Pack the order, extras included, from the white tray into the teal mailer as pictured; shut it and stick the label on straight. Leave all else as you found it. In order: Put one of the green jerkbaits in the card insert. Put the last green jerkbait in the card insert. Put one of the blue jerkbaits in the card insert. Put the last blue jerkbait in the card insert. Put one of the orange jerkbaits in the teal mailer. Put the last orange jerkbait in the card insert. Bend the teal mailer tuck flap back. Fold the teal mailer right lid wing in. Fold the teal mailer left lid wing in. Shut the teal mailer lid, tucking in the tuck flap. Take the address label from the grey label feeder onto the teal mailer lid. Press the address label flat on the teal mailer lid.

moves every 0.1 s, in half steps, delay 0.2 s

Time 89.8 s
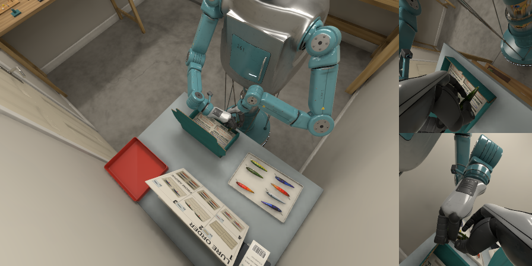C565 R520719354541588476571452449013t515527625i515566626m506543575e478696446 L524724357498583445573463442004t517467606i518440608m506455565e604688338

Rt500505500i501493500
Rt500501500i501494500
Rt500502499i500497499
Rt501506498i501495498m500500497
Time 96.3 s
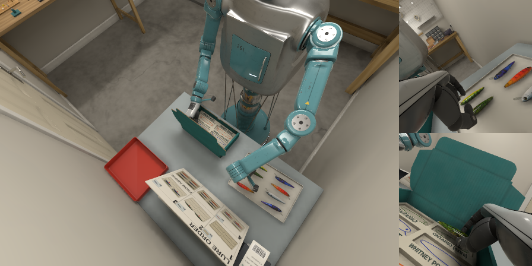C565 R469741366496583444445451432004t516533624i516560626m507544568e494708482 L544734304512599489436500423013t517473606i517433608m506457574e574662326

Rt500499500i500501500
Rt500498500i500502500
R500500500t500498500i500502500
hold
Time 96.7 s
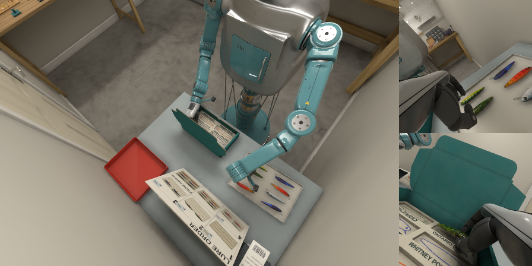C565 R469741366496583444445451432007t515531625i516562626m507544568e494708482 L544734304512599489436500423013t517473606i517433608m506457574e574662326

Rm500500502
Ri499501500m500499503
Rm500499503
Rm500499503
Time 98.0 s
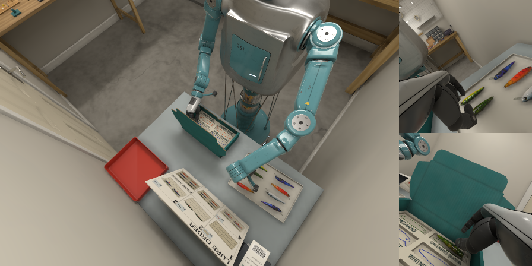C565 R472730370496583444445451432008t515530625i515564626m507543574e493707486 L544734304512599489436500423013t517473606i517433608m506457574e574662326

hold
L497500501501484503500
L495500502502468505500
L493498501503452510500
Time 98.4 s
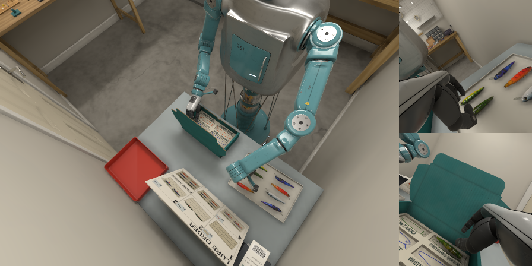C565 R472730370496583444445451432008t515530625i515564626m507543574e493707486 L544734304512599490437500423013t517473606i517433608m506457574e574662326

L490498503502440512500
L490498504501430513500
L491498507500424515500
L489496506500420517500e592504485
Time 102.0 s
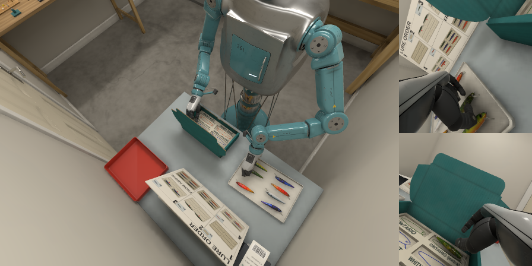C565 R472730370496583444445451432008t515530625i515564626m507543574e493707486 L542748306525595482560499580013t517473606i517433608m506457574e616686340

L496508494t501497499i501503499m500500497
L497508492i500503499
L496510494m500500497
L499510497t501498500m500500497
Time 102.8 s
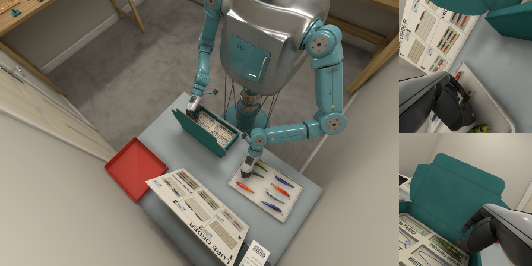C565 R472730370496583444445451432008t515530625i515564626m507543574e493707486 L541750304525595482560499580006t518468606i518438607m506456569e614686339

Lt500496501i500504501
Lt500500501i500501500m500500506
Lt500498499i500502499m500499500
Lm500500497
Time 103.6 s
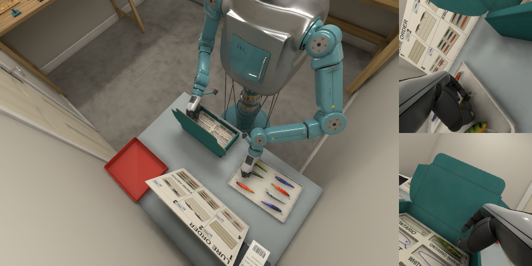C565 R472730370496583444445451432008t515530625i515564626m507543574e493707486 L541750304525595482560500580004t517467606i518440607m507457571e615686339

Lm500500498
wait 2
Re480496501
Re458488502
Re444480501
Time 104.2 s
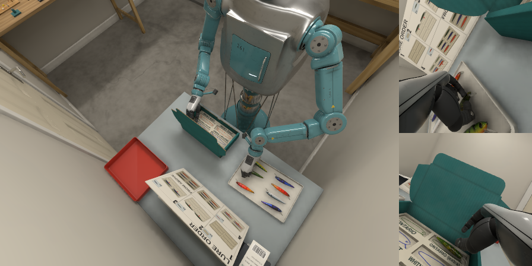C565 R472730370496583444445451432008t515530625i515564626m507543574e491707486 L541750304525595482560500580004t517467606i518440607m507456568e615687339

Re438476499
R500500500e437474496
Re445474493
hold
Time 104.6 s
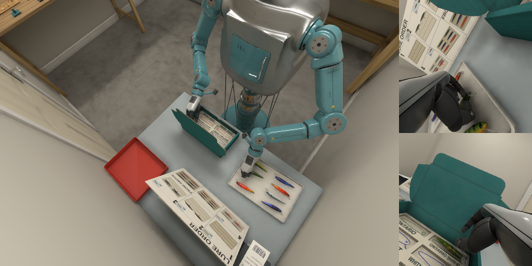C565 R472730370496583444445451432008t515530625i515564626m507543574e479702486 L541750304525595482560500580004t517467606i518440607m507456568e615687339

hold
hold
hold
R500492500t500499500 L500496500
R500482500501502498500t500496500i500503500 L500490500
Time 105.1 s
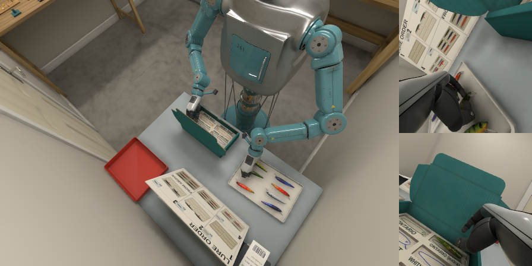C565 R472730370496583444445451432008t515530625i515564626m507543574e475700486 L541750304525595482560500580004t517467606i518440607m507456568e615686339

R501470503502504494500e483492495 L500484500
R502460505504508491500e481490493 L500482500
R507456509506516479500m500500501 L500476500
R513458512509522467500 L499466502499502497500
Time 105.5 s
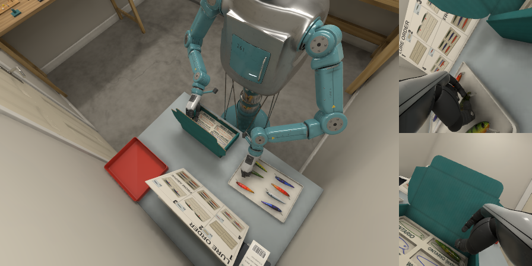C565 R472725370497583445442454433013t515527625i515566626m507544574e473699485 L541748304525595482560500580004t517467606i518440607m507456568e615686339

R517464511508526460500 L496454509496508494500
R514470508506528459500 L489444521492516493500
R510472502502530462500 L482448544485532483500
R510470497500532463500 L476454566476546475500
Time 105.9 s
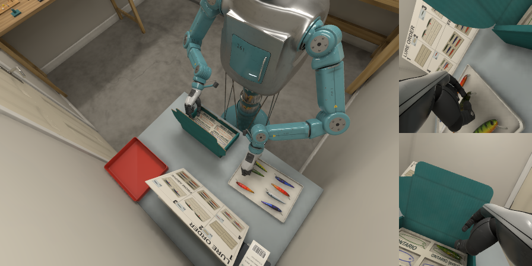C565 R475717373509585449422474443013t515527625i515567626m507544575e475701481 L540739306526594479563500577004t517467606i518440607m507456568e616683337

R509470495497534464500 L467460577469552470500
R506468491497534464500e531514456 L461466581466554467500
R502468490496534466500 L456470582464554466500t501498499
R501468492496534466500 L452472582462554465500i500503499m500500499e431514505
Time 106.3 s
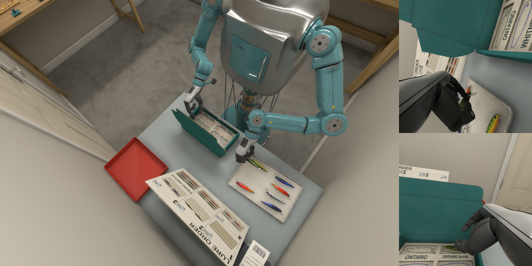C565 R477710372520581444407498464013t515527625i515567626m507544575e482704472 L534729319531582452585498552004t517467606i518440607m507456568e609685337

R507472492494536467500e518504456 L449476583457550468500i500502499e423514510
R515478491494536467500e501496460 L444482579454548470500t500498500
R527490492493536469500e501494466 L438490574452546470500
R538502492493536469500e512498470 L431496569452542470500
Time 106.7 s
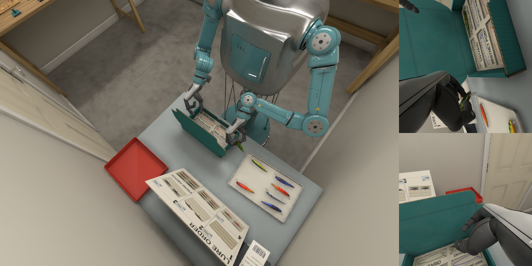C565 R479704370524573436403521488013t515527625i515567626m507544575e486705463 L524723335523555420597486518004t518467606i518440607m507456567e593688339

R546514486494534472500e535504473 L429502558457536468500m500500501
R547522480495530474500e551508475 L432506541463530468500
R538526476497520481500 L439506527471522471500
R522524477497512490500 L451508519477516476500
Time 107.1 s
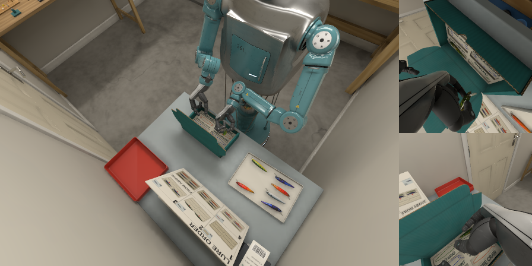C565 R487704367521565427410542511013t515527625i515567626m507544575e493706457 L508721348506521402594465498004t518467606i518440607m507456567e575689345

R512518481 L464506514486512481500
R506514485 L475504509491508485500
L486502503
R501502498 L496502500
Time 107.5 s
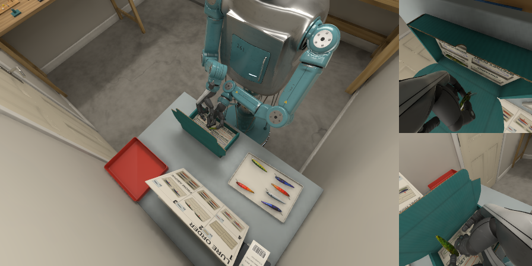C565 R491709362519562424414548518013t515527625i515567626m507544575e497706455 L498721352497505400586450495004t518467606i518440607m507456568e567688350

hold
hold
hold
R504510484501498503500
R510522470502496505500
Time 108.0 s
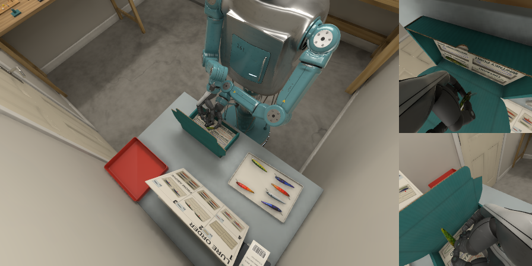C565 R492709362519562424414548517013t515527625i515567626m507544575e497706455 L497722352496504400585448495004t518467606i518440607m507456568e567688350

R511526463502496505500
R509524467502498505500
R507518477
R503512486t500504500i500496500
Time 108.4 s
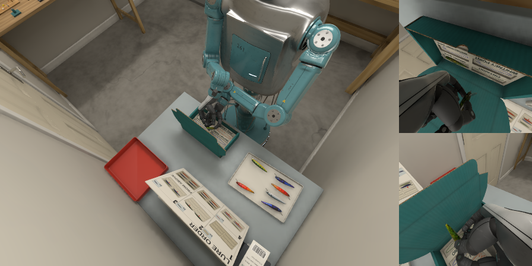C565 R493714356519564425412545516013t515527625i515567626m507544575e499705451 L497722352496504400585448494004t518467606i518440607m507456568e567688350

R500506494t500506500i501493500
R501502498
Rt500505500i501493500
Rt499505500i500493500
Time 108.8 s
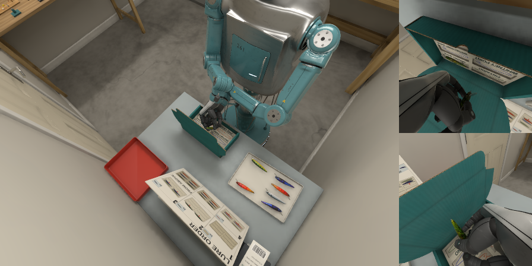C565 R494716353519564426412544516007t515530625i516562626m507544575e499705450 L497722352496504400585448494004t518467606i518440607m507456568e567688350

Rt500503499i500496499m500500499
Rt500506498i500494497m500500497
Ri501494497
Rm500500497
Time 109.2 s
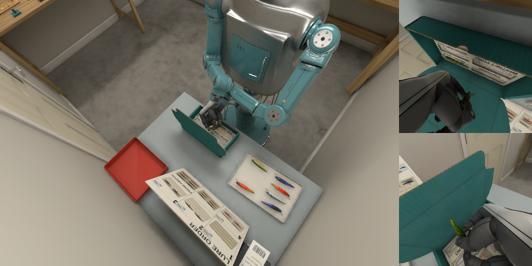C565 R494716353518564426412544516005t515532625i516559627m507544574e499705450 L497722352496504400585448494004t518467606i518440607m507456568e567688350

Rm500500497
hold
Rm500500497
hold
Rm500500497
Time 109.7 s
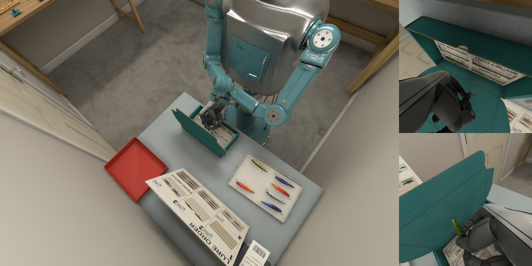C565 R494716353519564426412544516004t515532624i516559626m507544568e499705450 L497722352496504400585448494004t518467606i518440607m507456568e567688350

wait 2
Lt500499499i500501500
Lt500501500i500501500
Li500499500
Lt500502501i500498500
Lt500503501i500497500
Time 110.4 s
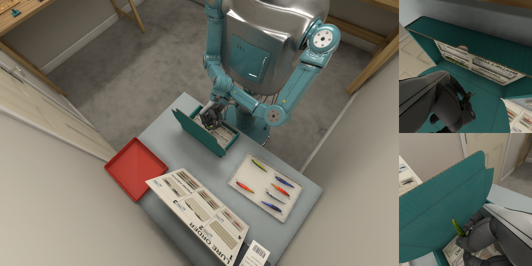C565 R494716353519564426412544516004t515532624i516559626m507544567e499705450 L497722352496504400585448494005t518468607i518440608m507456568e567688350

Lt500504502i500497500
Lt499505501i499495500m500500502
Lt499504500m500500504
Lt499502499i499497500m500500505
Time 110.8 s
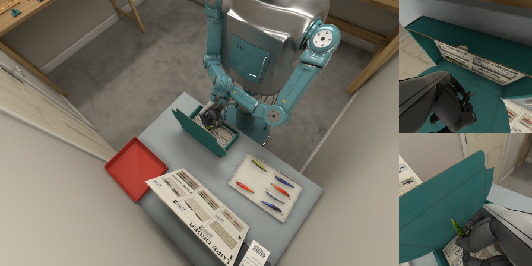C565 R494716353519564426412544516004t515532624i516559626m507544567e499705450 L497722352496504400585448494011t518472608i518436608m507456568e567688350

Lt500500498
L500500506m500500502
L501500518m500500501
L502498533
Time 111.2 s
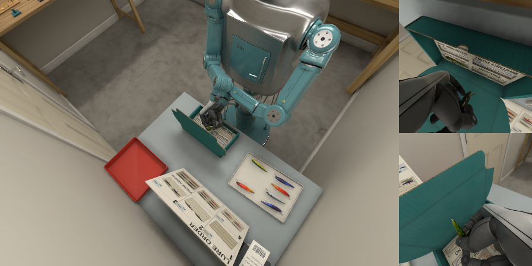C565 R494716353519564426412544516004t515532624i516559626m507544567e499705450 L497722352496504400585448494014t517473606i517433608m507456573e566688350

L501498546
R500494500499496502500 L509500547e500524532
R503482499500494504500e485496494 L525500538502498505500e523532529
R505464498502488512500 L546502508509496510500e556534510
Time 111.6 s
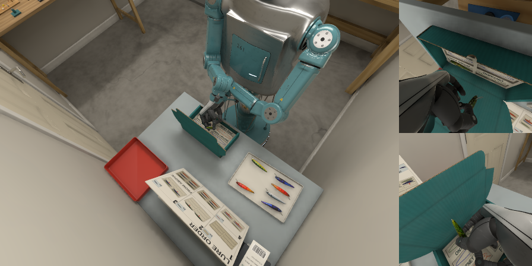C565 R494716353519564426411544515004t515532624i516559626m507544567e499705450 L498722361496504400585448494014t517473606i517433608m507457574e565692355

R508442497501482520500 L565506462514492514500e595530484
R510420496500472528500 L577510427517490518500
R516398493499462534500 L579510411518488520500
R516384492497456540500e449464456 L574508403520482519500
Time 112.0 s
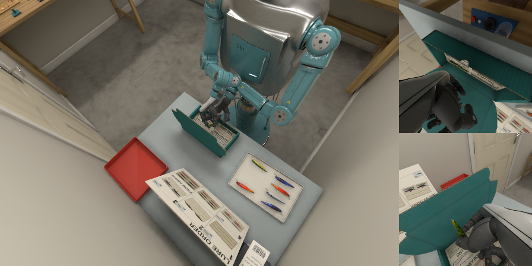C565 R496704353520567428405531503004t515532624i516559626m507544567e494702446 L511723355500514401590457494014t517473606i517433608m507457574e582697353

R518380492495452543500e441454454 L571506399527474519500
R518390492495450545500e439450460 L562502400535462521500
R517402490492448546500 L551498400541450521500
R515436484496448546500 L542496401546442521500
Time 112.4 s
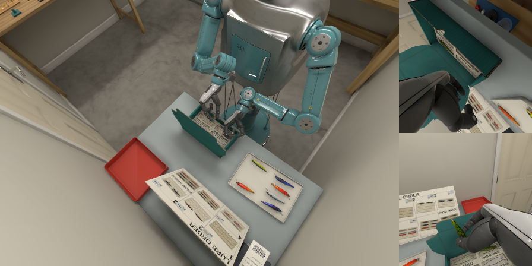C565 R500679351522572434405500469004t515532624i516559626m507544567e482693437 L526725334515534407596471505014t517473606i517433608m507457574e601691342

R515482480505452547500 L536494400549438524500
R513536477513462548500 L536494396546438530500e527472476
R511584479524476548500 L537496388543440532500e531466476
R509610484531492551500 L542496381540444535500e539466479
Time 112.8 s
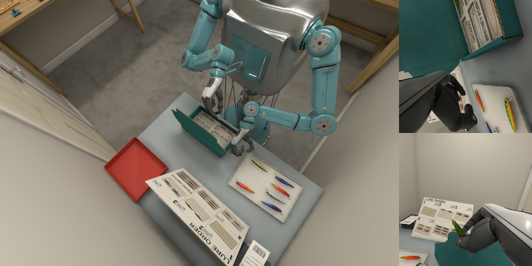C565 R503675348516581443427471439004t515532624i516559626m507544567e472686435 L536725314541567438590481539014t517473606i517433608m507457574e608686337

R509616493531504556500 L549498379534448538500e545466484
R509612499531514558500 L554500382531454541500
R507608503531520558500e555502460 L562502385528460544500
R503606503527524552500e563504463 L564506390523466544500
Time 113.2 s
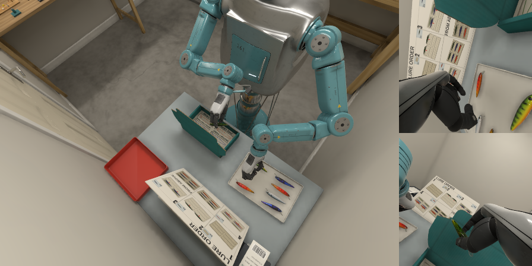C565 R503700346480591464441459431004t515532624i516559626m507544567e477685431 L546726290536590476573489568014t517473606i517433608m507457574e617678333

R496602499522522541500e563510472 L565510397521470543500
R491590494515516528500e554512483 L557518413515474538500
R489570491508508516500e540514497 L543528436510482530500
R491550490e530514506 L527532459506490517500
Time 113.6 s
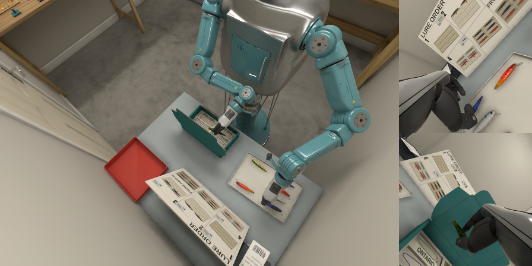C565 R501721347448584484444452432004t515532624i516559626m507544567e489687424 L558728269509600497557497582014t517473606i517433608m507457574e626674333

R494532493502500501500e520514508 L515532480503494510500
R495516496500500500500e510510506 L505522493
L500512500
hold
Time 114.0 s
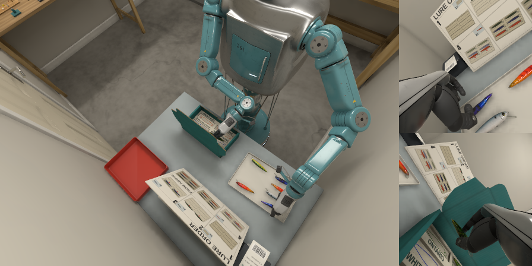C565 R500729345445582486445452432004t515532624i516559626m507544567e494690426 L562734263500600500553500585014t517473606i517433608m507457574e626675334

R500500500
L500500500
R497510497 L498514499500498500500
R491528490t501506498m500500499 L496536500500494500500
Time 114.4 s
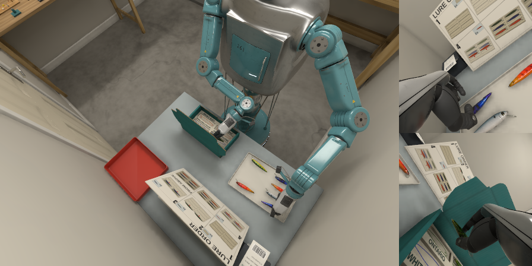C565 R500729345445582486445452432004t515532624i516559626m507544567e494690426 L561735263500600500553500585014t517473606i517433608m507457574e625675334

R488540487 L494554500501492498500
R488542487500502500500 L492558499501492498500
R489536489 L492548499500492500500
R491530490500500500500 L496534500
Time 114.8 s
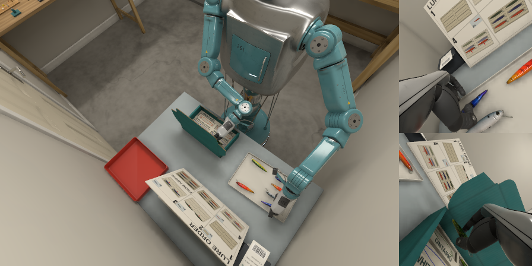C565 R497736343445582487444452432004t515533624i516559626m507544566e497690425 L560744263501600501549499587014t517473606i517433608m507457574e620680335

R493524491 L500522500
R496516494e506492491 L500512500
R499508497t500503499i500497499e499492491 Lt501495500i501504500
Rt500501500i500499500
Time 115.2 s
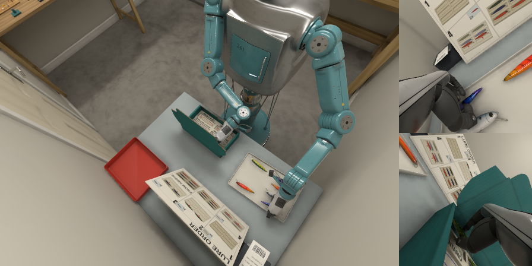C565 R496741341445582487444452432004t515533624i516559626m507544566e500689424 L559749263500600500547500588013t517473606i517433607m507457574e617682336

R498502499t500499500i500501500 Li500504500
Rt500498500i500502500 Li500504501
Rt500498500i500502500 Li500504501
R501500498t500498500i500502500 Lt500498500i501504500
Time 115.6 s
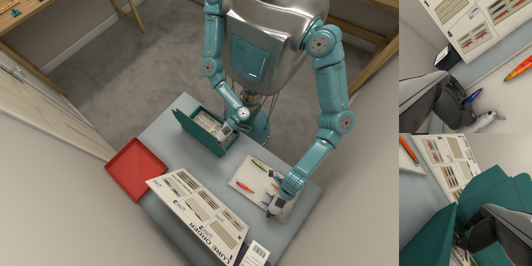C565 R496742341445582487444452433006t515531624i516561626m507544566e500689423 L559749262500600500547500588006t518468606i518438607m507457574e617682336

L503510503t500497500i501505500
Lt500497500i501505500
Lt499497500
Rt501498500 Lt500500499i500502499
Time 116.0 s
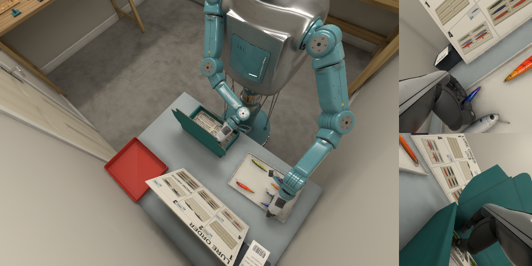C565 R496741341445582487444452433008t515530624i516562626m507544566e500689423 L559749262500600499547501588003t518467607i518440608m507457574e617682336

Lt500498498i500503497m500500497
hold
Lt501497499i501504499m500500497
Lt500497499m500500497
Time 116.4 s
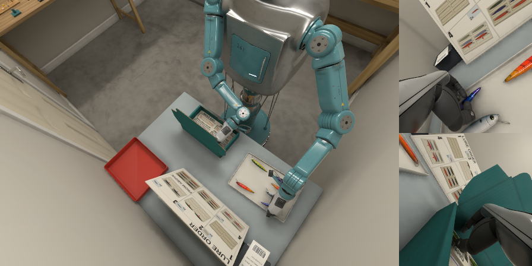C565 R496741341445582487444452432008t515530624i516562626m507544566e500689423 L559749262500600499547501588003t518467606i518441607m507456571e617682336

R502498501 Lm500500497
R503492503 Lm500500497
R504482506 Li500504498m500500497
R508468507t500501500i500501500m500500502
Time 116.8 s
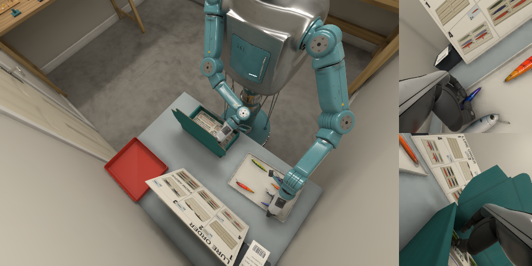C565 R496741341445582487444452432009t516529624i516562626m507544566e499689424 L559749262499600499547501588003t518467606i519441608m507456568e617682336

R511458511t499502500
R512454513m500498504
R509464510m500498504
R505482504m499498504
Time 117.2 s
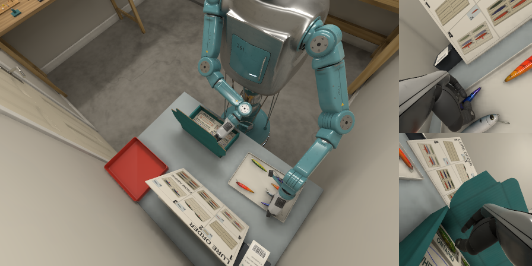C565 R498732344445582486444452432008t515530624i516563626m507543568e495689425 L559749262499600499547501588003t518467606i518441608m507456566e617682336

Rm499500502
Rm500500502
Rm500501502
Lt500498499i500502499
Lt500501500i500499500
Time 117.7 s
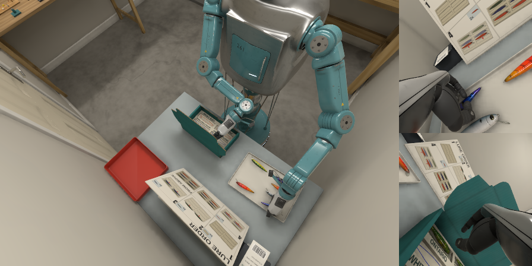C565 R499730344445582487444452432007t515530624i516564626m506542573e495689425 L559749262499600499547501588003t518467606i518441608m507456566e617682336

Rm500501501
Rm500501501 Lt500502500i500498500
Lt500503500i500497500
Lt500504500i500496500
Lt500505501i499493501m500500503
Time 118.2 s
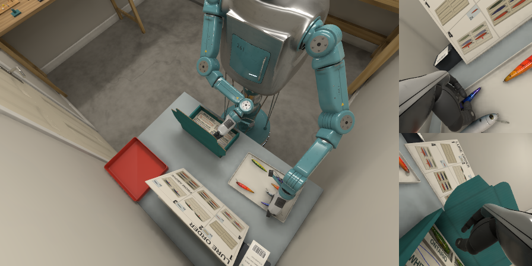C565 R499730344445582487444452432008t515530624i516564626m506543574e495689425 L559749262500600499547501588005t518468606i518439607m507456566e618682336

Li499492502m500500505
Lt500503500m500500506
Lt500501500i499494502m499500505
L502502501i499495502
